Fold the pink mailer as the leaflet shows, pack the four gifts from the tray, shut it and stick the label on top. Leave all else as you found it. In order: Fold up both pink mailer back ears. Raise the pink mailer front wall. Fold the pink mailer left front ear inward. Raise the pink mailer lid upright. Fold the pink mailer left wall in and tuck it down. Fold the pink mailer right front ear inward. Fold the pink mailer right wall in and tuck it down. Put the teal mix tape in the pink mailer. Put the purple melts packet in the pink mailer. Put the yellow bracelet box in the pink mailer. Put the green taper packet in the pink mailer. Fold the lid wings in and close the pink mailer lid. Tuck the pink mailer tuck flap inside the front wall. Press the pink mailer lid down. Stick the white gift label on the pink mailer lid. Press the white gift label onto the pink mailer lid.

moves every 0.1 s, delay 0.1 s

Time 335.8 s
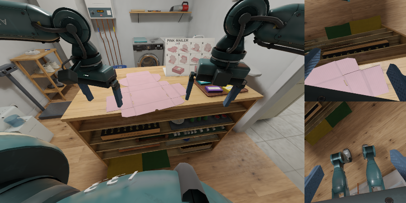C541 R549558313500600500597500474110e610516272 L462563317500600500404500527110e395501283 E516541

hold
R500497500 L500497500
R500490500e500491500 L500490500e500491500
R500482500e500482500 L500482500e500482500
R500477500e500478500 L500477500e500478500
R500477500e499478500 L500477500e500478499
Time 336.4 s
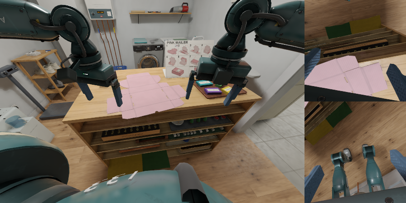C541 R549558313500600500597500474110e610517272 L462562317500600500404500527110e395502283 E516541

R500478500e500479500 L500478500e500479499
R500484500e501482500 L500484500e500481501
R500493500e501489500 L500493500e500488502
L500499500
hold
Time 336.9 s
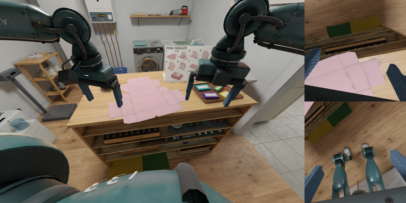C541 R549559313500600500597500474110e610516272 L462563317500600500404500527110e395501283 E516541

hold
hold
R518500491501510504460 L488498505498484494460
R535500482502521507460 L475497510497467489460
R542500477502524508460 L471496511497461487460
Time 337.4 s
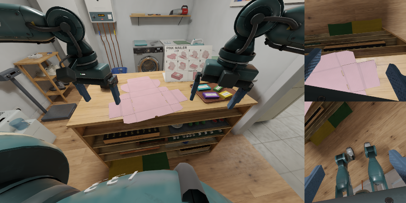C541 R555559310496600501593504464103e614517269 L458563318506600498401506511103e393503281 E516541

R542500477502524508460 L471496511496461486460
R542500479502524508460 L470496512496461486460
R541500479502524508460e527514445 L470496512496462487460
R542501478502524508460e522515443 L470496512496461487460e495581500
R542501478502524508460e516518444 L471497511496461487460e504572500
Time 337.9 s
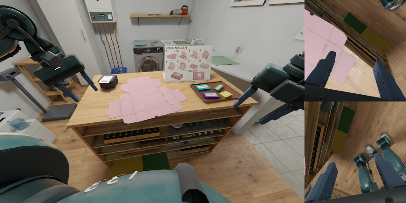C541 R578559298482598511565520427058e633525241 L442561325532595506424529441058e378537273 E516541

R541500479502524508460e511519446 L471498511496461487460e505552493
R542500479502524508460 L472497511496464488460e502530487
R542501478502524508465 L482498507497478493464e499512489
R542501478502524508500 L494499502499492498500
R541501478502524507500
